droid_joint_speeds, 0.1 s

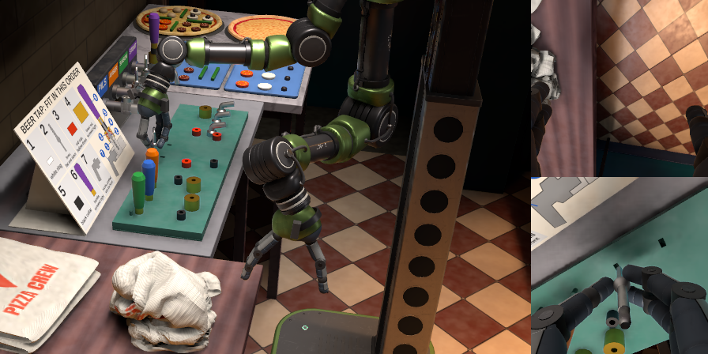R joints -18 17 75 31 -66 127, 579 -6 73, 0 -1 -100, -42 -91 0, 7, tips 0 -13 146, 12 11 147, -12 11 146. L joints 60 -13 115 -36 -110 -66, 183 517 102, 10 17 -98, -100 -1 -10, 126, tips 0 75 145, 12 -74 147, -12 -74 147. Torso joints 749. Base. Camera 107 1697 994, 9 -86 -50, -99 -14 6

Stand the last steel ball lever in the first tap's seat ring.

[0.29, 0.22, 0.06, -0.02, -0.42, -0.10, 1.00, 0.000, 0.017, -0.006, 0.000, 0.000, 0.000, 0.000, 0.000, 0.000, 0.00, 0.00, 0.00, 0.00, 0.00, 0.00, 0.00, 0.000, 0.000, 0.000, 0.000, 0.000, 0.000, 0.000, 0.000, 0.000, 0.000, 0.000, 0.000, 0.00]
